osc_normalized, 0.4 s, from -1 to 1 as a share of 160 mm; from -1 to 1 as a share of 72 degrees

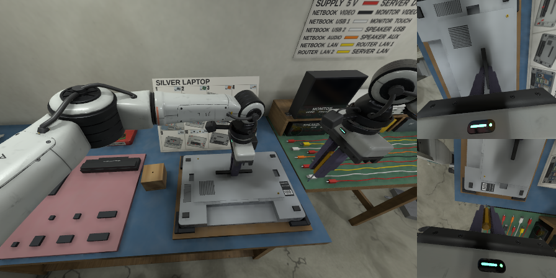R 398 -315 963, 0 0 -100, 100 5 0, 17. L 450 -90 881, 0 0 -100, 100 5 0, 11. Base. Head 0 45. Camera 151 0 1335, 71 0 -71, 0 -100 0

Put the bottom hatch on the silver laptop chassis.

[0.000, 0.000, 0.000, 0.000, 0.000, 0.000, 1.00, -0.008, -0.007, -0.003, 0.000, 0.000, 0.000, 1.00, 0.000, 0.000, 0.000, 0.000, 0.000]
